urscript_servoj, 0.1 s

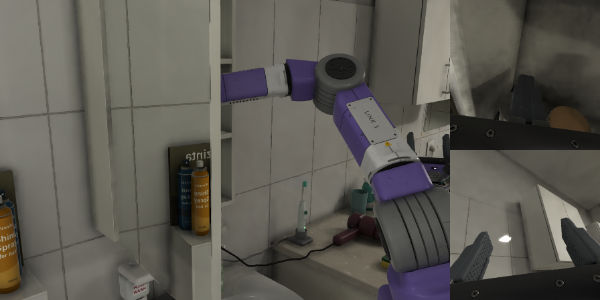R joints 5 78 12 65 -24 -104 155, 689 -112 1278, 58 -7 81, -7 -100 -4, 94. L joints -5 48 -105 90 -55 -34 -83, 372 748 1390, 47 84 -26, 87 -49 0, 0. Torso joints 387. Camera -581 442 1530, 97 5 -23, 5 -100 0
servoj([0.0851, 1.3686, 0.2058, 1.1405, -0.4128, -1.8118, 2.7056]) # right
rq_move(0) # right
servoj([-0.0953, 0.8404, -1.8372, 1.5716, -0.9613, -0.5898, -1.4502]) # left
rq_move(255) # left
set_torso([0.387])

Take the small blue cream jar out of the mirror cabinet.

servoj([-0.0221, 0.8519, -1.7820, 1.4999, -0.9541, -0.5710, -1.4296]) # left
